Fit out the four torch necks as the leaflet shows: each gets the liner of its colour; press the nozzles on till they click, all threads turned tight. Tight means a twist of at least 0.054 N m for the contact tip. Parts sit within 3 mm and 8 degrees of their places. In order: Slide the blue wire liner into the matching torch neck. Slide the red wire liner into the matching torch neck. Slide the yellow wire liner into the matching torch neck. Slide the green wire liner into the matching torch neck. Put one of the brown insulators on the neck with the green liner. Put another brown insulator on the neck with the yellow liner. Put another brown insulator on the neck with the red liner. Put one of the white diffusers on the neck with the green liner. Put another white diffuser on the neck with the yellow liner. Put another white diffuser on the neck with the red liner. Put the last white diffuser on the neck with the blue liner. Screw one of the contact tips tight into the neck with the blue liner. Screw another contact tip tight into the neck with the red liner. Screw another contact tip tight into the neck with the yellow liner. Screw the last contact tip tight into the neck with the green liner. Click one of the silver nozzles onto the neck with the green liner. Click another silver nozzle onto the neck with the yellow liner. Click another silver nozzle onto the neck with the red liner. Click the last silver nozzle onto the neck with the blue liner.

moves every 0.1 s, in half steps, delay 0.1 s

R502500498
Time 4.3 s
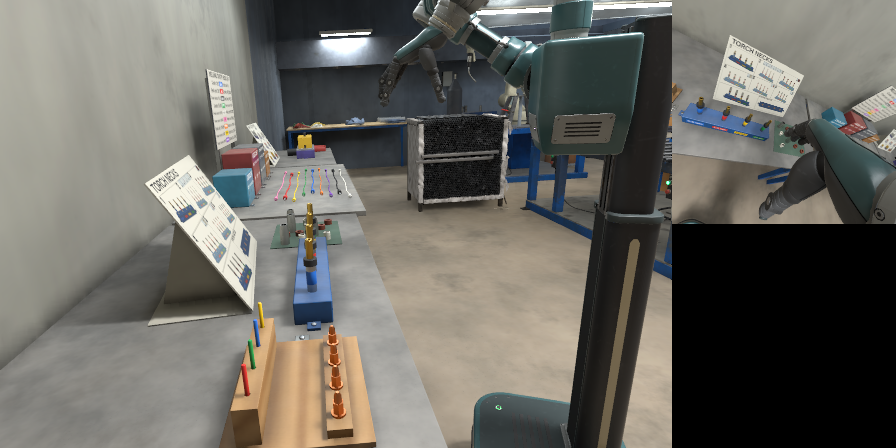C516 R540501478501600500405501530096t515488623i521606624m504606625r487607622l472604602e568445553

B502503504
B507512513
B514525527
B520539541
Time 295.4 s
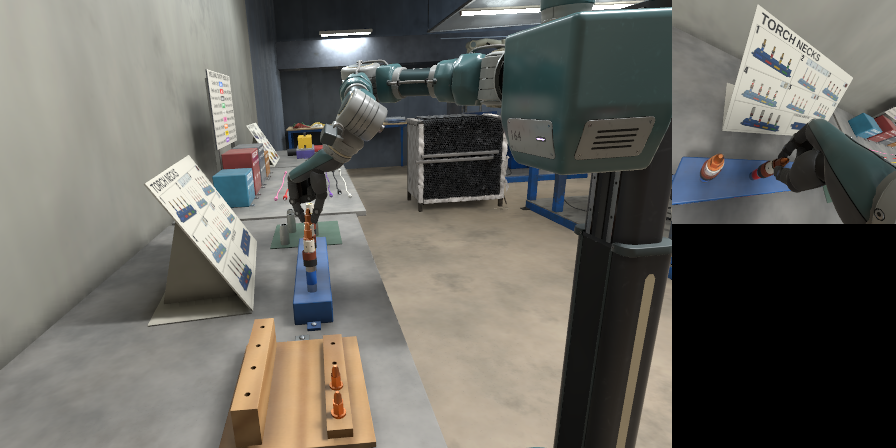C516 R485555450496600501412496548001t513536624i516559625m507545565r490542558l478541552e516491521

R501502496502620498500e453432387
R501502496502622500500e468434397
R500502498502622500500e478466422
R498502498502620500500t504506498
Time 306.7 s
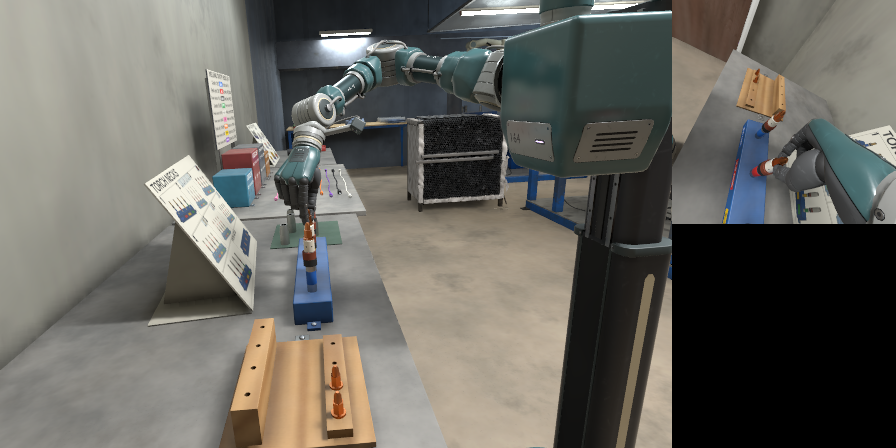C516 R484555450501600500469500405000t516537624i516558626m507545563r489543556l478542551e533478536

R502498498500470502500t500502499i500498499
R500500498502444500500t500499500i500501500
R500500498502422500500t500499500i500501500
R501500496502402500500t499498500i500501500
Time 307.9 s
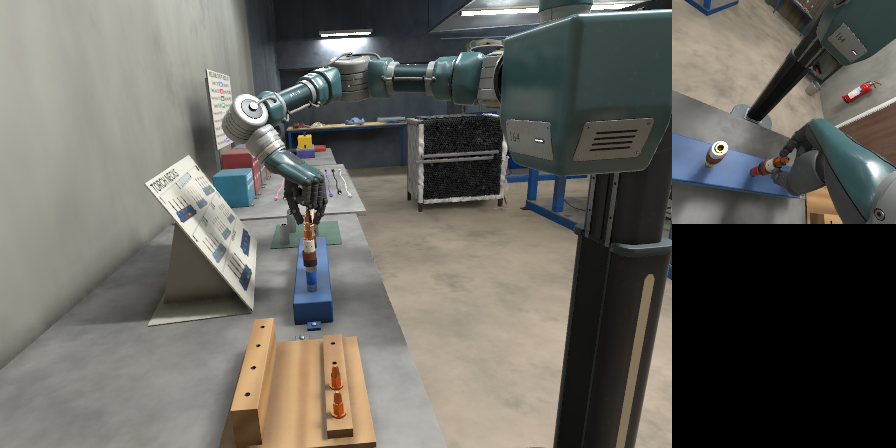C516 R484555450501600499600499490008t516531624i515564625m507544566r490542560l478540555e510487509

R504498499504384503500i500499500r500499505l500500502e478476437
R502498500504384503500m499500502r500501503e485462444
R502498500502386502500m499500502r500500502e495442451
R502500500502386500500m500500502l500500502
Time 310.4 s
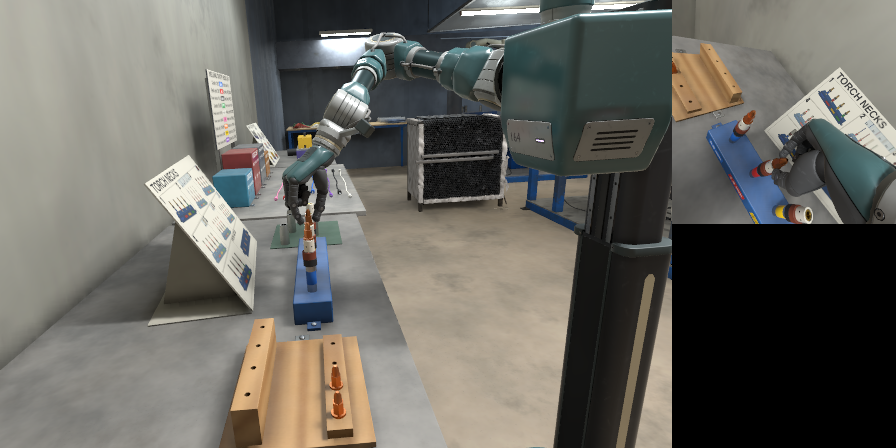C516 R484555450500600500413500451007t515531625i515563625m506543574r490540566l479539560e532474534

R502500498500510500500t500501500i501495500e499522506
R502500498500516500500t500504499i500497499e496522501
R502500498500524500500t501509497i501492497m500500498r500500498l500500498e494524501
R504500499500542500500t502515495i502487495m500500497r500500497
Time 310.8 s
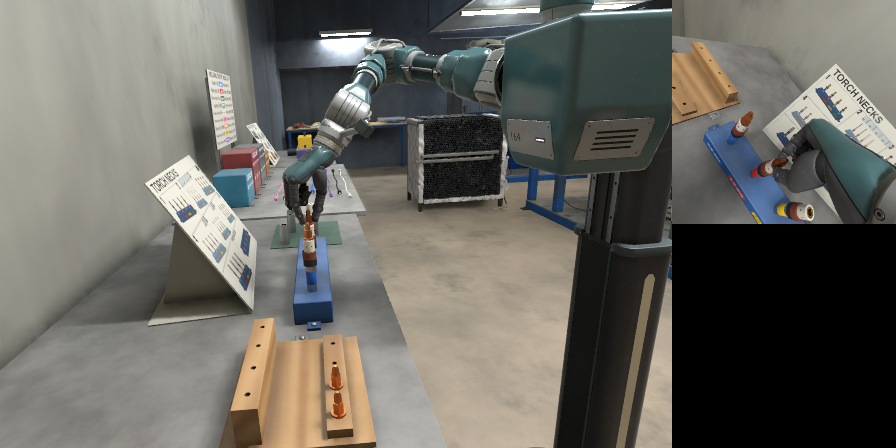C516 R484555450500600500410500457002t515534625i516559626m506543574r490540566l479539560e532478535

R502500498500562498500i503486495m500500497r500500497l501500497
R503500496500586498500m500500497r500500497
R503500496502602500500t502514496i502486495m500500497r500500497l501501497
R503500496502612500500m500500497r500500497e426496405
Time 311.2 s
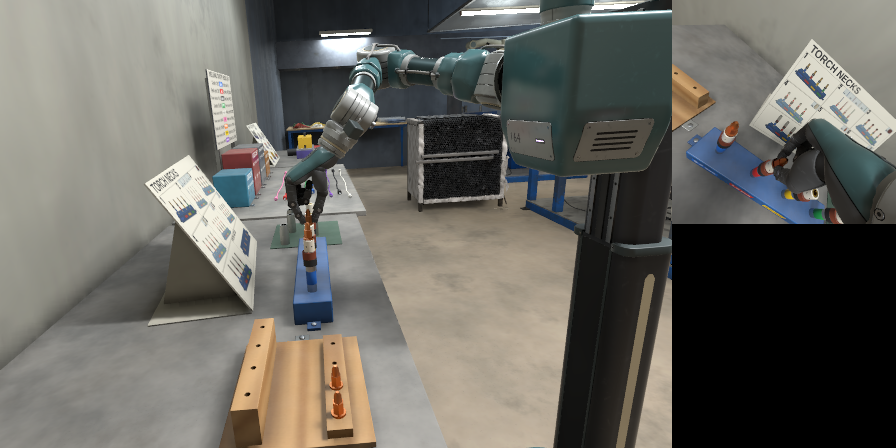C516 R484555451501600499400501496000t514536624i517558625m506544571r490540563l479539557e525480529

R503500496502616500500t504514495m500500497r500500497l500500498e431490398
R503500496502616498500i502487495m500500497r500500497l500500498
R503502496502616498500e454496409
R503502496500616498500t505514495m500500497r500501498l500501498e467474413
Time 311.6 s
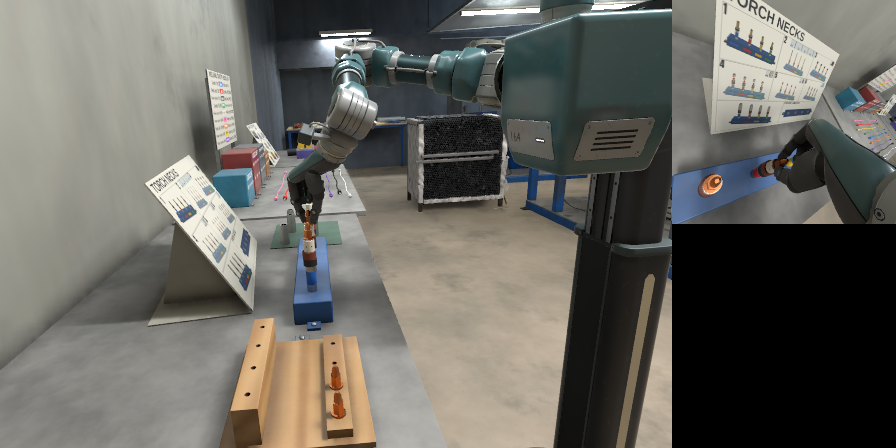C516 R484555450500600500426500567000t513536624i516557625m507544567r490540559l479540554e512479511

R501500496500616500500e478462420
R501500496500616500500
R500500498500616500500m500501498r499501499l500501499
R498500498498616498500
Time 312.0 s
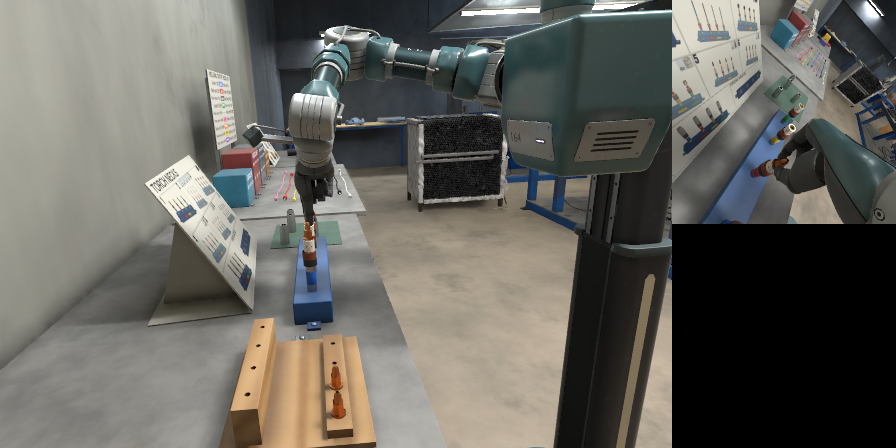C516 R485555450500600500496500600000t513536624i516558625m507544564r490541557l479541552e507475496

R498500498498616500500
R498500498498616500500t506514496r500502499
R498500498498616500500
R498500498498616500500
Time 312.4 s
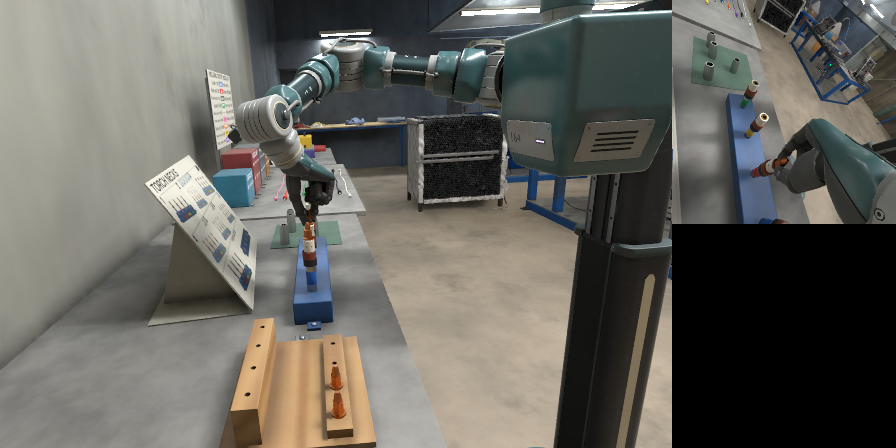C516 R485555450500600501568499573000t513536624i516558625m507545563r490542556l478541551e505481495

R498500500498618502500
R498500500498618502500
R498500500498618502500e531504571
R498500500498616502500
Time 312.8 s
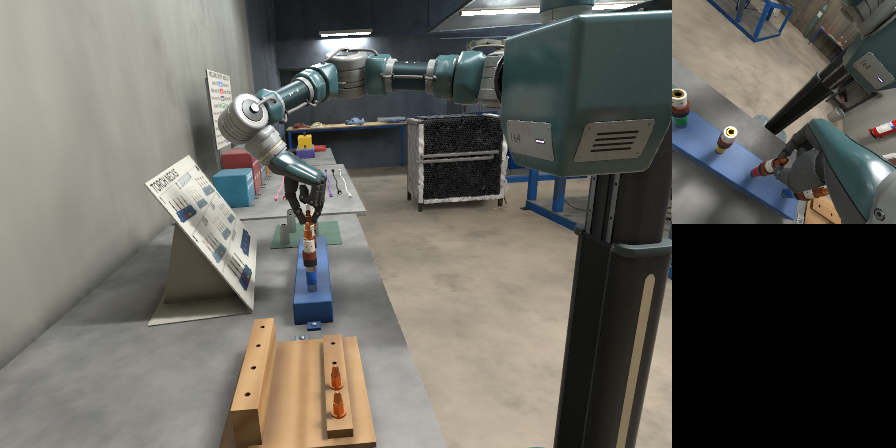C516 R485555450501600501600499502000t514536624i516558625m507545563r490543556l478541551e508485505

R498500502498616502500
R500500502498616502500
R500500502498618502500
R500500502498618502500
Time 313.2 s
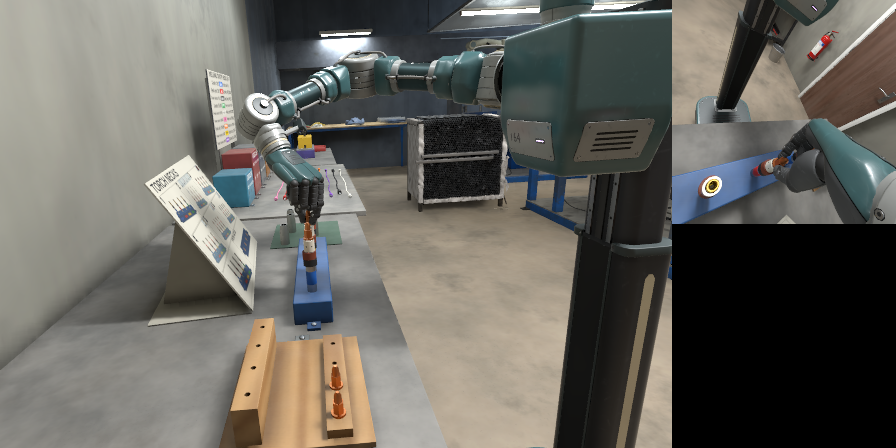C516 R485555450501600501572500431000t515536624i516558625m507545563r490543556l478541551e517485520

R500500502498616502500e566480567
R500500502498604502500
R500500502497592504500
R502500500497576504500
